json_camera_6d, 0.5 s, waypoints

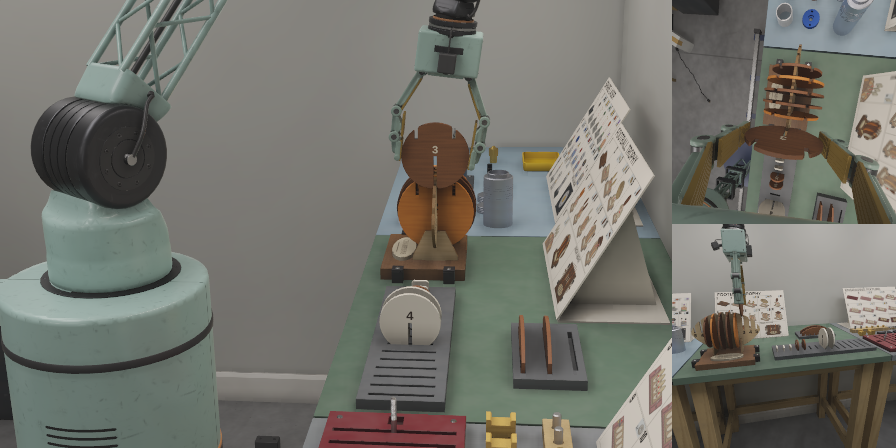R 191 -131 2018, -10 95 31, 98 14 -10, 128. Base. Camera 700, -3 -95 -29
{"arm": {"position": [0.191, -0.131, 2.018], "rotation": [0.141, -0.296, 0.945, 0.985, 0.138, -0.104], "gripper": 0.128}, "base": [0.000, 0.000, 0.000]}

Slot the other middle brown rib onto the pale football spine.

{"arm": {"position": [0.192, -0.070, 2.036], "rotation": [0.142, -0.295, 0.945, 0.984, 0.142, -0.103], "gripper": 0.120}, "base": [0.000, 0.000, 0.000]}
